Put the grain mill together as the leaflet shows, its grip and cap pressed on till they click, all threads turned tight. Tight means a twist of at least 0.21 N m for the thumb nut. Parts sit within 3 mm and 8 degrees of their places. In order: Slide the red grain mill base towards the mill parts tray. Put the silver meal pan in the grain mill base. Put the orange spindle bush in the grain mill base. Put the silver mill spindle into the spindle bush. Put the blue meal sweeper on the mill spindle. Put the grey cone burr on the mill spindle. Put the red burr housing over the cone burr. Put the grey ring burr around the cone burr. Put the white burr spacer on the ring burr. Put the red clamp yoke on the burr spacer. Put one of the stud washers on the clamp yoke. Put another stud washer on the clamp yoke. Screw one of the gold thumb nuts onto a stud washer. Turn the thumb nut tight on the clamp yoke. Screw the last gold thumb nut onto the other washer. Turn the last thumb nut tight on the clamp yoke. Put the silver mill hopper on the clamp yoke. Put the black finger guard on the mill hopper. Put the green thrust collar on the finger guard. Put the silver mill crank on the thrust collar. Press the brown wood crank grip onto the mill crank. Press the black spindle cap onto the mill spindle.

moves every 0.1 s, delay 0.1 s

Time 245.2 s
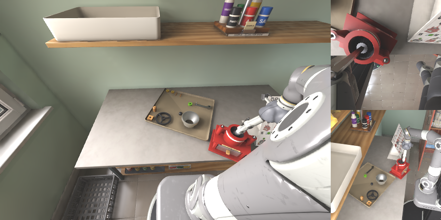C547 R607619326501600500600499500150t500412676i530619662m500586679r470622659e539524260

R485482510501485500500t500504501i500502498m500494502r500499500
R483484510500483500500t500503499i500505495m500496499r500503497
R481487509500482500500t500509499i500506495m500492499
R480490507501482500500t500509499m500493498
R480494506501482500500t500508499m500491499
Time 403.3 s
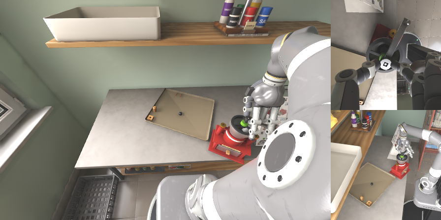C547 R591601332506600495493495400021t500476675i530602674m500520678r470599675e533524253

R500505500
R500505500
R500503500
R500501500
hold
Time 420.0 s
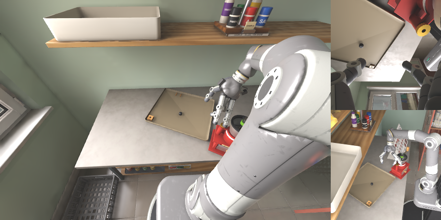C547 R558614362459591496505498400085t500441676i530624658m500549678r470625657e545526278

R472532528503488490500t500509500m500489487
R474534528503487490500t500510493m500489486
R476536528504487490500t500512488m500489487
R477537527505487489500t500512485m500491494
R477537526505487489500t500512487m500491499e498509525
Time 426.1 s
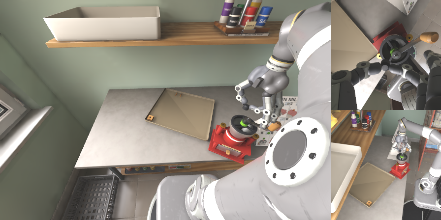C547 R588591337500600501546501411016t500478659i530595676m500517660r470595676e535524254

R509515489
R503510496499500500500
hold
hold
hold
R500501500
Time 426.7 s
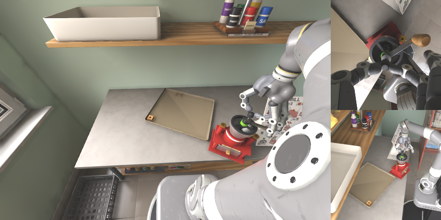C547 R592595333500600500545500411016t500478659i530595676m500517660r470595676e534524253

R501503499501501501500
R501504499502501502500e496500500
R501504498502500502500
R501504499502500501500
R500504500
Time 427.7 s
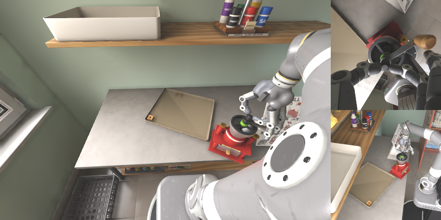C547 R592600332497600503545504411016t500478659i530595676m500517660r470595676e533524252

R500502500
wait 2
R500502500
R500504500
R500506500
R500507500
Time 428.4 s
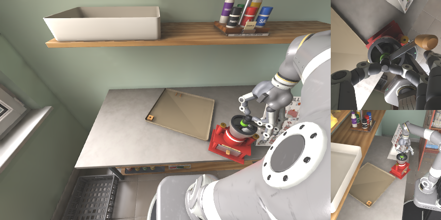C547 R592601332497600503545504411016t500478659i530595676m500517660r470595676e533524252

R500507500
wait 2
R500502500
R500499500
R500499500
hold
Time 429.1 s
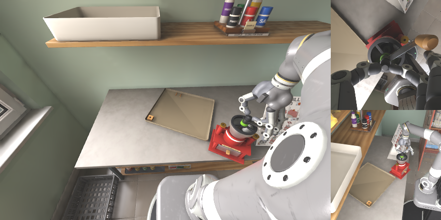C547 R592601332497600503545504411016t500478659i530595676m500517660r470595676e533524252

hold
R500499500t500508495m500488494
R500498500t500500499m500499500
Rt500498500m500501500
R500498500t500497500m500503500
Rt500495500m500505499
Rt500492500i500511494m500510500r500511494
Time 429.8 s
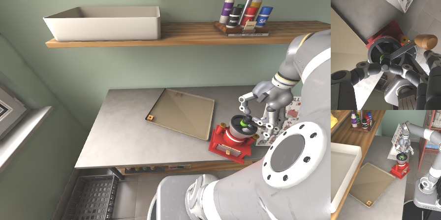C547 R592600332497600503545504411018t500477658i530595676m500518661r470595676e533524252

Rt500494500i500518490m500508500r500517491
R500498500i500520488r500517491
R500491500i500518488r500516490
R501483501499500500500t500498500i500513490m500502500r500514490
R506479505495500498500t500491502i500509493m500510503r500511491
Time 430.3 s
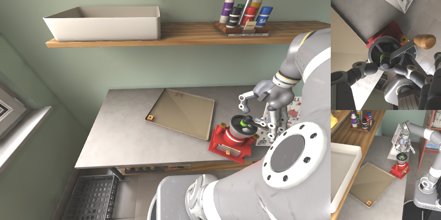C547 R592598332497600503545504411034t500470658i530615665m500527661r470613666e533524252

R514479511491500497500t500488508m500513508
R525484517489500496500t500490507m500511508
R533492521489500496500i500501499
R537501520492500497500t500498502r500501499
R539508517495500498500t500498502
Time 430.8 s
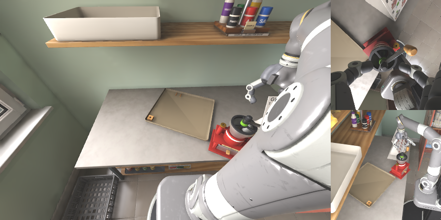C547 R602589339503599488544488411058t500459665i530624657m500540669r470624657e542524268

R541514508499500499500t500499501
R543519499503500501500t500500499
R543518489507500502500t500501499
R542514482510500503500t500500499
R538510481510500503500t500499500
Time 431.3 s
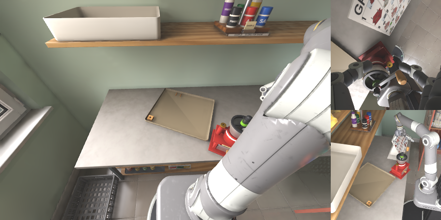C547 R625596341502599488544488411060t500458667i530625657m500541669r470625657e552527281

R534507484509500502500
R526505490507500501500
R518504495505500501500
R510503498
hold
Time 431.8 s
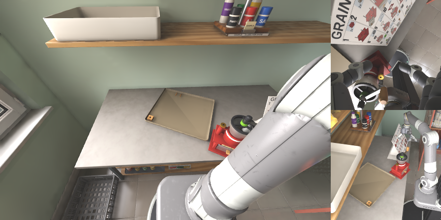C547 R641600335497600502545503411060t500457667i530625657m500541669r470625657e559529282

hold
R499499500
hold
hold
hold
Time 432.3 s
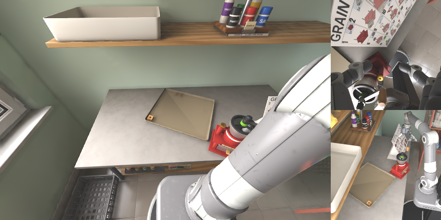C547 R642601334497600503545504411060t500457667i530625657m500541669r470625657e559529282

hold
hold
hold
hold
hold
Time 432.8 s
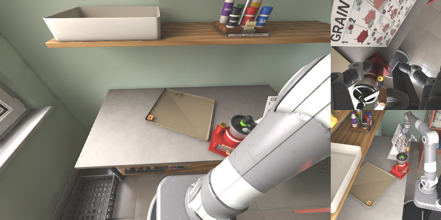C547 R642601334497600503545504411060t500457667i530625657m500541669r470625657e559529282

done
